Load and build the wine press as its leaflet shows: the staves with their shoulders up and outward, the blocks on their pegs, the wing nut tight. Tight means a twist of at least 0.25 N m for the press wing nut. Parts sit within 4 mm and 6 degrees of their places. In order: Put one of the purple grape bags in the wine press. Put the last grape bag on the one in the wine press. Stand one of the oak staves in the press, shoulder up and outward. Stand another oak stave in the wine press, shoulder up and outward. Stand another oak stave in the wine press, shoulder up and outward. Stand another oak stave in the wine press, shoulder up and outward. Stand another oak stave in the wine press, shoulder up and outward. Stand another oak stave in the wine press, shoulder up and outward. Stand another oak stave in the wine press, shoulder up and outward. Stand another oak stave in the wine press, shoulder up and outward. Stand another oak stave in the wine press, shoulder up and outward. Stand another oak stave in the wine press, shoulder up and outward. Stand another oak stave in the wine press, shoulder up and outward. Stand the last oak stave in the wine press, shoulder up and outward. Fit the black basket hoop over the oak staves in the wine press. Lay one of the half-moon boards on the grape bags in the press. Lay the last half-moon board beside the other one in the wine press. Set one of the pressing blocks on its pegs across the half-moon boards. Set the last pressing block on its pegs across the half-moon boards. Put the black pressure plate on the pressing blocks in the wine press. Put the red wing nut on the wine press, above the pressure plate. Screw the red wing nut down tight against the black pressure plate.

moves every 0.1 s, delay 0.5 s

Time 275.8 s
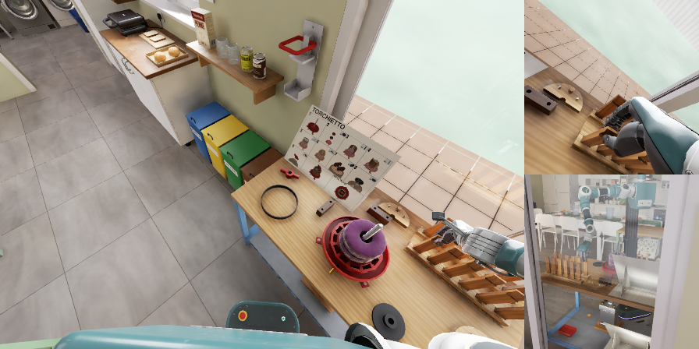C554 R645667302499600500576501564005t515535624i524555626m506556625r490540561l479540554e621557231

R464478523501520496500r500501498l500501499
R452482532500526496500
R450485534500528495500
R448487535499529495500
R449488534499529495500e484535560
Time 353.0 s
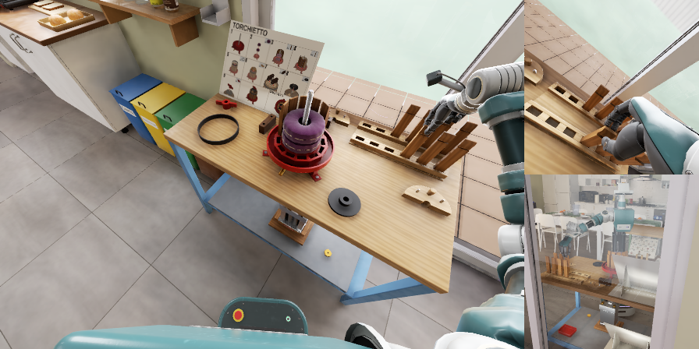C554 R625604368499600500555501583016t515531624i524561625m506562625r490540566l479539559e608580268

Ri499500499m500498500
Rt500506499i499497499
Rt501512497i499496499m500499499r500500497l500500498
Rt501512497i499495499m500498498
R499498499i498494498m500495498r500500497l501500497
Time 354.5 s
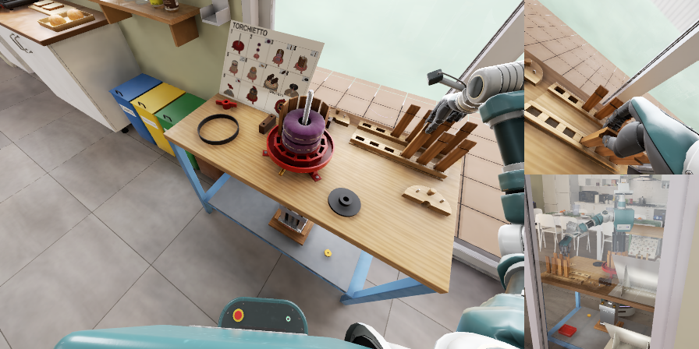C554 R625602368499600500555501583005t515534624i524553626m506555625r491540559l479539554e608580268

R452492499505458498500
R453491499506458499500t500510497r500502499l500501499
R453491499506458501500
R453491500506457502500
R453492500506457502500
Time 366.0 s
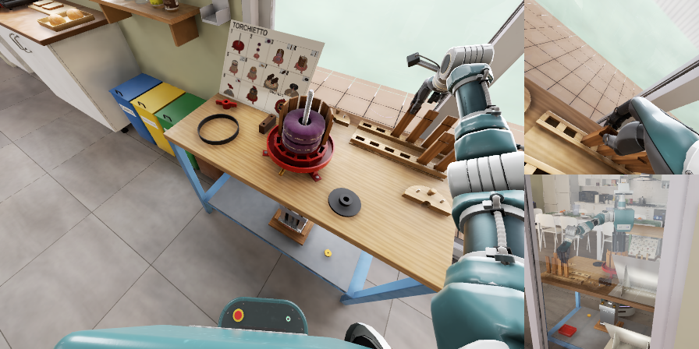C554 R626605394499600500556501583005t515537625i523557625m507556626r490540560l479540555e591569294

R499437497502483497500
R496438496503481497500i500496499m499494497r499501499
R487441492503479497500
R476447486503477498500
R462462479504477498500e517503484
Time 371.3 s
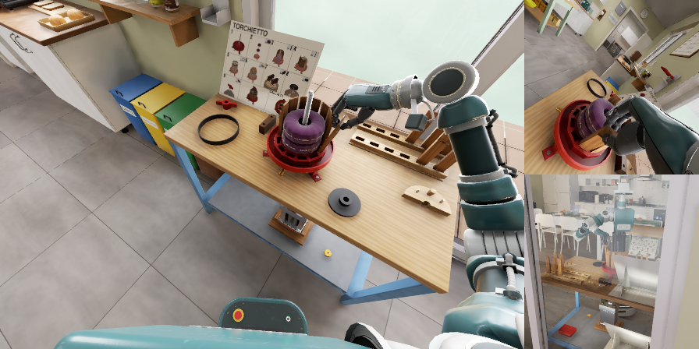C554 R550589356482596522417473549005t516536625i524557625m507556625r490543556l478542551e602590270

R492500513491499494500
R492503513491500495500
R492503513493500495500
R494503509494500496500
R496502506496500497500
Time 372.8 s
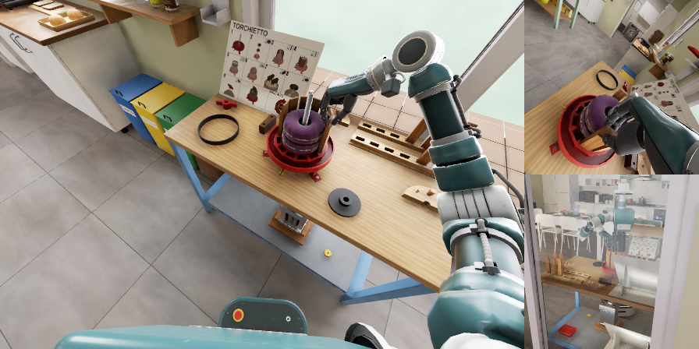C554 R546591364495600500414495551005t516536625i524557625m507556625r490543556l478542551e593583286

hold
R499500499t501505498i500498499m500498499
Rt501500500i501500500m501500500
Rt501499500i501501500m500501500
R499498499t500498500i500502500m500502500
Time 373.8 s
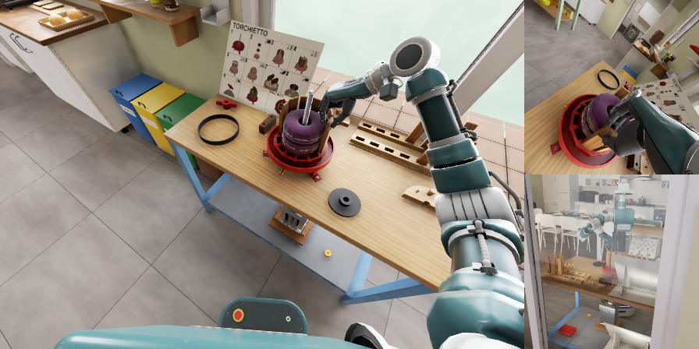C554 R546594364494600499414495550008t516535625i524558625m506557626r490543556l478542551e593584286

R551496496500527499500t499498500i500501500l500499503
R561507496500532499500r500501503
R562508496500532499500r500500502l500500502
R560508496499532499500r500500502
R560507497499533499500r500499502
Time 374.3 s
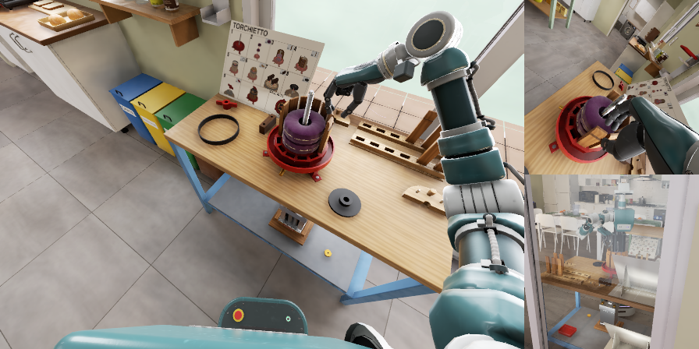C554 R550583364494600500418495556023t516528625i524566625m506566626r490542560l478541554e594579287

R560507497500532499500l501500501
R561507496500532499500
R561508496499532499500l500500501
R561508497499533499500
R560508497499532498500l500499501
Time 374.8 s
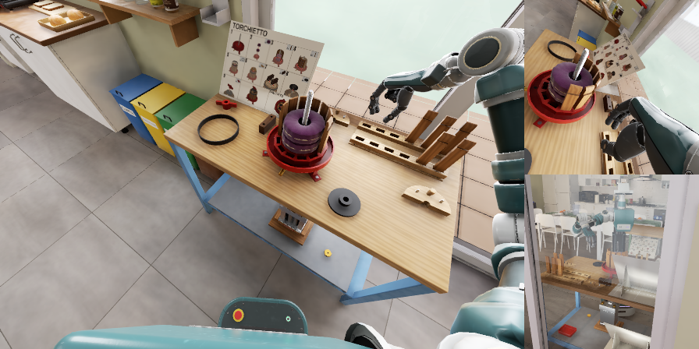C554 R581586363496600501461498592025t515526625i524567625m506567626r490541565l478540558e606578272

R559508496499532498500
R554509497499529499500
R545510497499524499500
R527512498499515499500e499499503
R510512499e500501499
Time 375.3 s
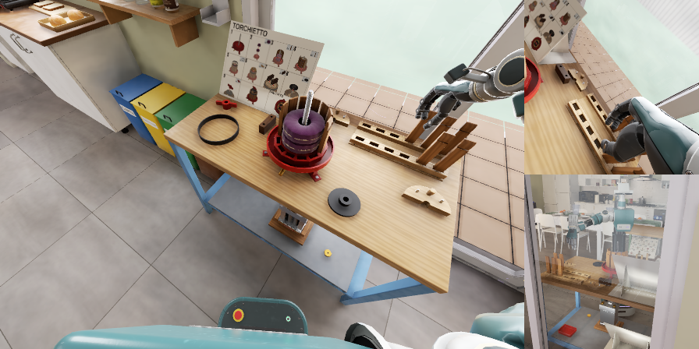C554 R614591361498600501518499598025t515526625i524567625m506567626r490540566l478540559e612576261

R501508499
R498503499500500500500
hold
hold
hold
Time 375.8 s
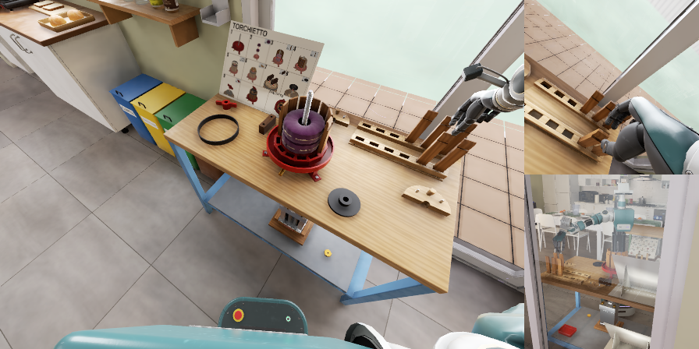C554 R636597360499600500556501583025t515526625i524567625m506567626r490540566l478539560e612575261

hold
R499503499t500507500i500495500m500494500
R499507500
R499513500t500506500i500495500m500494500
R499517499t500506500i500495500m500494500
R499516499t500506500i500495500m500494500
R499510499501500499500t500506500i500495500m500494500
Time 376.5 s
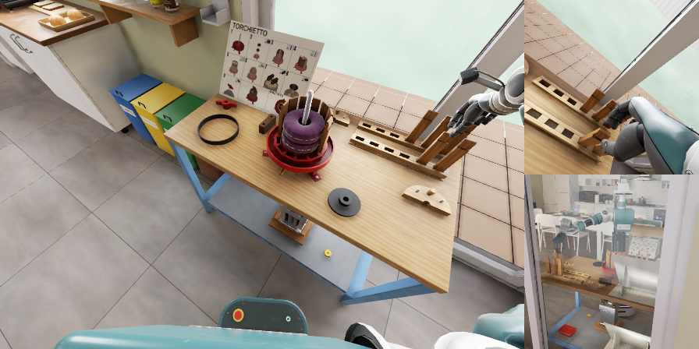C554 R636598360499600500556501583025t515527625i524566625m506567626r490540566l478539560e612575261

R498505499t500501499i500494500m500499499
Rt500505498i499499499m500497498
Rt501510497i499498499m500496498r500500498l501501498
Rt502514496i499497498m499494498r500500497
Rt501512496l501500497
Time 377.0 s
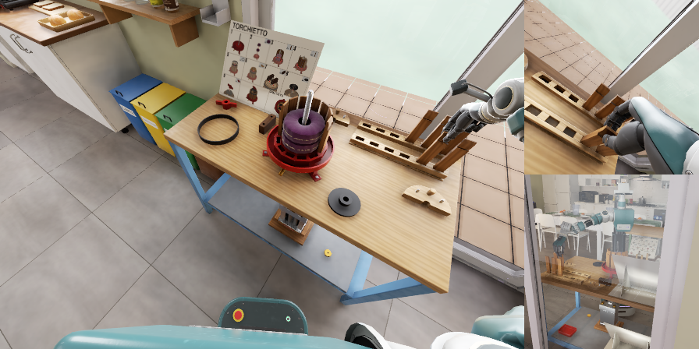C554 R636605360499600500556501583007t515536625i524558626m506557626r490540566l478539560e612577260

Ri499495498r500500497l501500497
Rt501510497m500494497r500500497
R499498499r500500497l500500498
R499497499r500500497l500500498
R499495499
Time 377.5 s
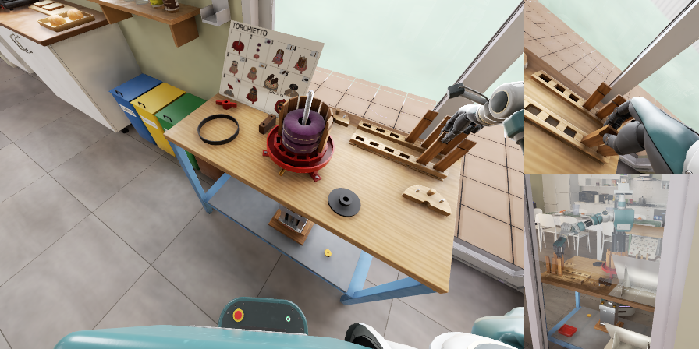C554 R636606360499600500556500583005t515537625i524558626m506557626r490540564l479540558e612577259

R499494499r500501497l500501498
R499490499
R499485499
R499475499r500501499l500501499
R499466498500499500500
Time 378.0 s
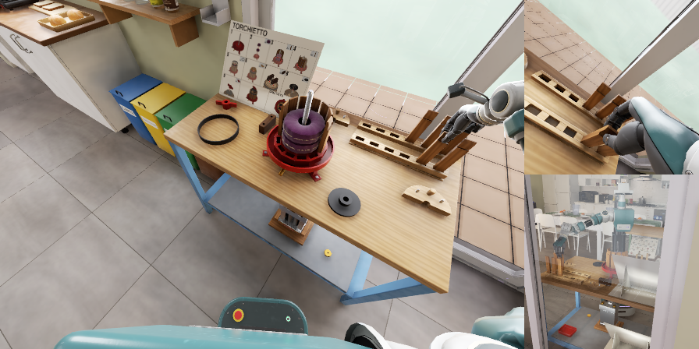C554 R636606360499600500556500583005t515537625i524557625m506556626r490540559l479539554e612577259

R498453498501495499500
R498442498501492499500r499501499l500501499
R499436498502491498500
R498436498502490498500
R494438497502489498500
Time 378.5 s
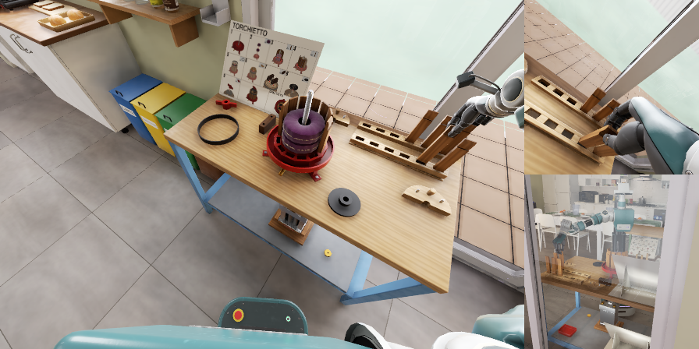C554 R636598360499600500556500583005t515537625i524557625m506556626r490541557l478541552e612576260

R488440497502488498500
R473449494503488497500
R456461492503487497500e500489503
R444478491503487497500
R439491490502489498500
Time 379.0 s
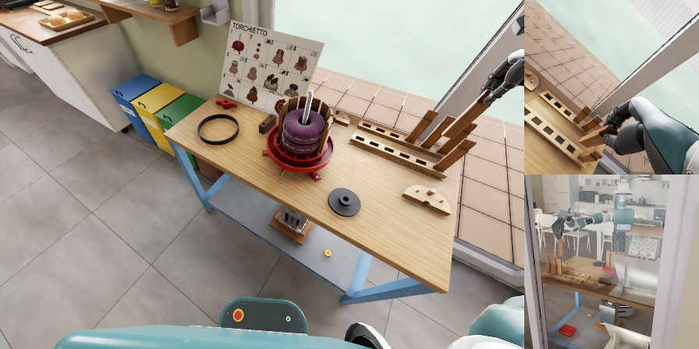C554 R636568360502600503543496590005t515537625i524557625m506556626r490542556l478542551e612566267

R437499491502489499500
R436500491502489500500
R435500490503490500500
R435500490503490499500
R436501490502489499500
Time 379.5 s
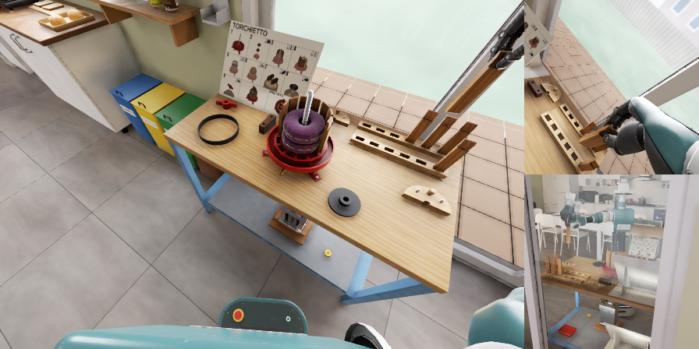C554 R617548357506599509521490597005t515537625i524557625m506556626r490542556l478542551e611559271

R436501491502489500500
R436500490502489500500
R436500490503489500500
R438504490503489500500
R441512491503488500500
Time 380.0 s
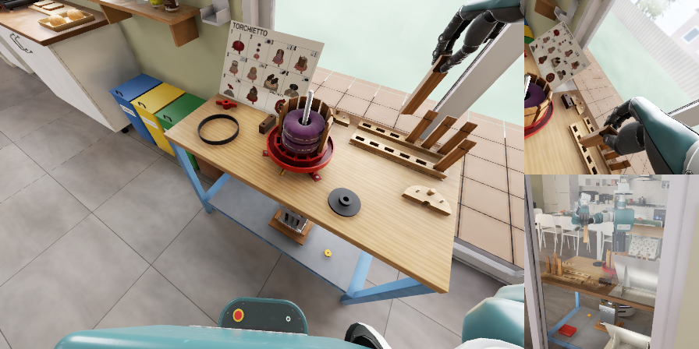C554 R585548353506599515502485599005t515537625i524557625m506556626r490542556l478542551e610564273

R451528492503487499500
R464544494503487499500
R481556496503487500500
R494559497503488501500
R499556499503491501500
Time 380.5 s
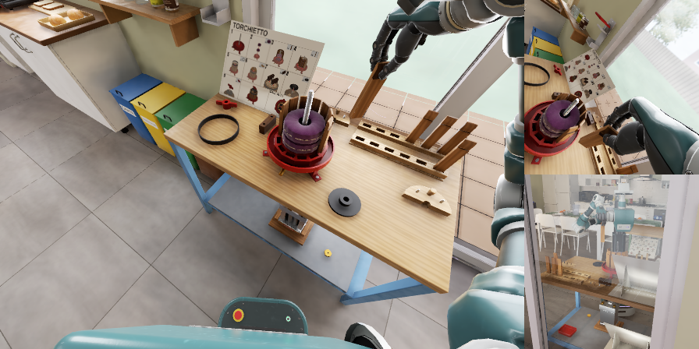C554 R553549349504598521483480596005t515537625i524557625m506556626r490542556l478542551e602566283

R498548502503493500500
R495533505
R495520506
R496508504500499500500
hold
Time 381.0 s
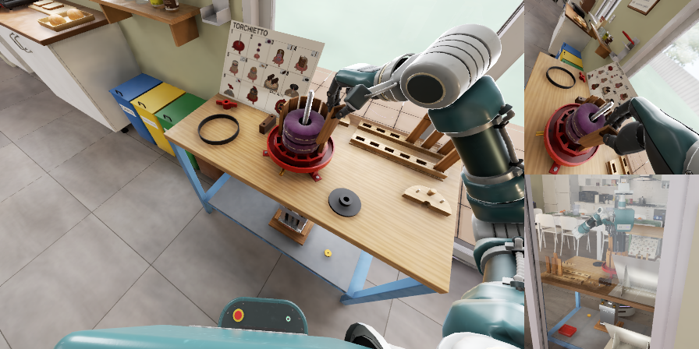C554 R540574347499596527462475589005t515537625i524557625m506556626r490542556l478542551e603581276

hold
R499499499
R499500499
R499502500500499498500
R499503501499497497500
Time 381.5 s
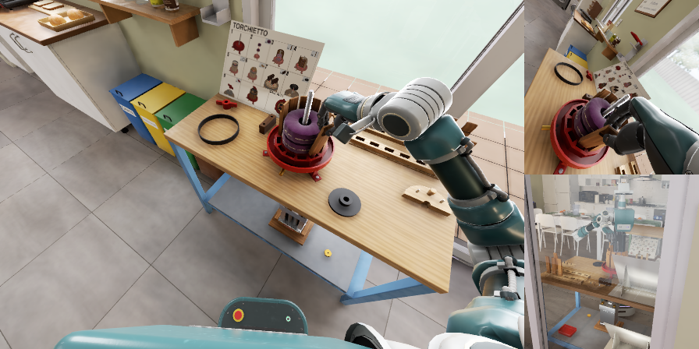C554 R539587350497596528458474587005t515537625i524557625m506556626r490542556l478542551e604589268

R498504502499497496500
R498504501499498498500
R498503500
R499502499
R499502499
R499502499
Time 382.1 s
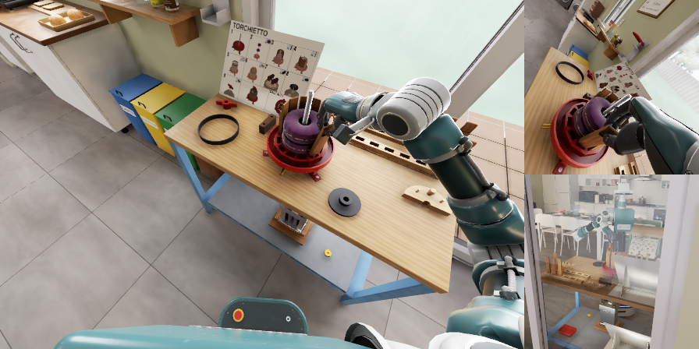C554 R539588350499596528455475586005t515537625i524557625m506556626r490542556l478542551e603589268

R499502499
R499499499
hold
hold
hold
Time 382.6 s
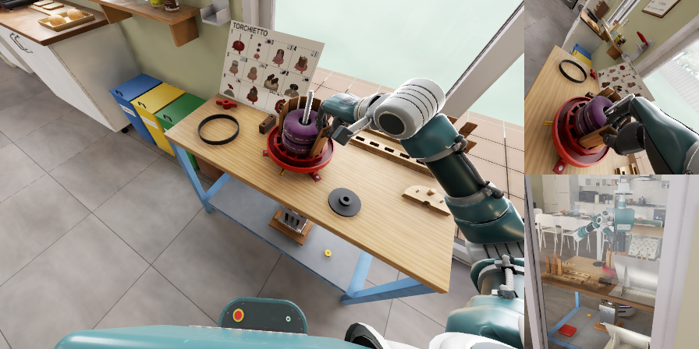C554 R539590351500596527453476585005t515537625i524557625m506556626r490542556l478542551e603589268

hold
hold
R498499497
R498498496
R497498494
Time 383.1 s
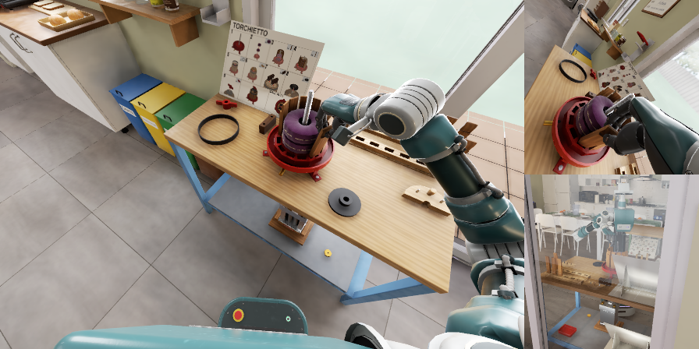C554 R539590351500596527453476585005t515537625i524557625m506556626r490542556l478542551e603589268

R497499493
R497500495499500499500
R497500500498500499500
R498500506495499500500
R499500510492499500500m500496498r500501500
R500500513491499500500
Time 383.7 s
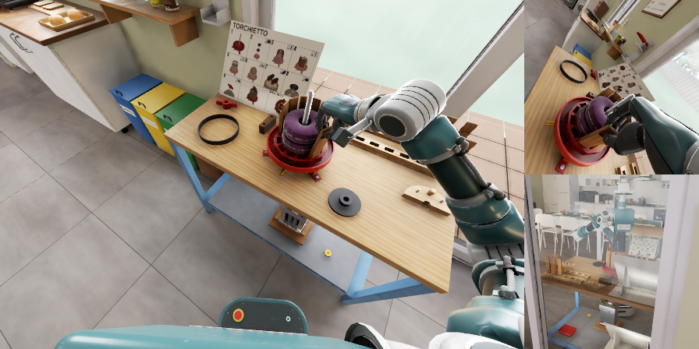C554 R538590349500596527453476585005t515537625i524557625m506556626r490542556l478542551e603589268

R499501514490499500500
R500502514490500500500
R500503513491500500500
R500503510493500500500
R500502507496500500500
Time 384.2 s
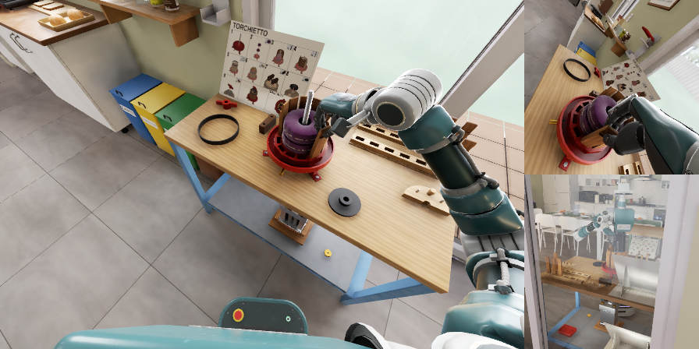C554 R538590351500598518453484587005t515537625i524557625m507556626r490543556l478542551e602588272

R499501503498500500500
hold
hold
hold
R500504500500501499500
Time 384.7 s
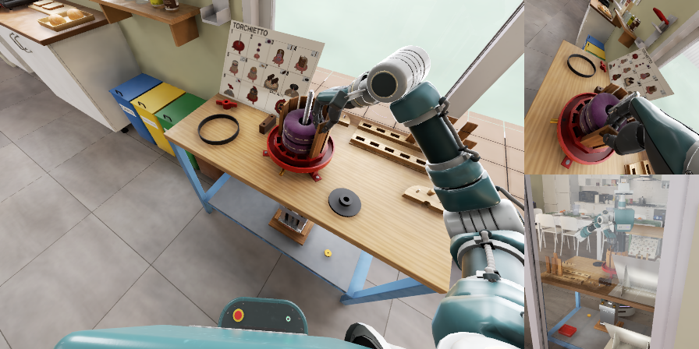C554 R539592357500600503452497588005t515537625i524557625m507557626r490543556l478542551e597586281

R500508500500502499500
R499508500500502500500
R499504499
R499502499
hold
R499500499
